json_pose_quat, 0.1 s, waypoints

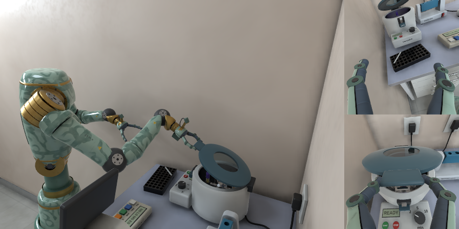R 540 -208 239, 63 -63 -46, -71 -71 0, 49, tips 0 -30 96, 0 30 96. L 336 70 187, 58 -73 -35, -81 -50 -30, 83, tips 0 50 96, 0 -49 97. Camera 224 -935 628, 27 91 -33, 96 -28 1
{"right": {"position": [0.540, -0.208, 0.239], "rotation": [0.198, 0.791, -0.327, 0.478], "gripper": 0.049, "thumb": [0.000, -0.030, 0.096], "index": [0.000, 0.030, 0.096]}, "left": {"position": [0.336, 0.070, 0.187], "rotation": [0.161, 0.674, -0.472, 0.545], "gripper": 0.083, "thumb": [0.000, 0.050, 0.096], "index": [0.000, -0.049, 0.097]}}

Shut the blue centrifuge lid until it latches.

{"right": {"position": [0.532, -0.199, 0.202], "rotation": [0.184, 0.809, -0.335, 0.447], "gripper": 0.036, "thumb": [0.000, -0.003, 0.089], "index": [0.000, -0.010, 0.080]}, "left": {"rotation": [0.160, 0.674, -0.472, 0.545]}}
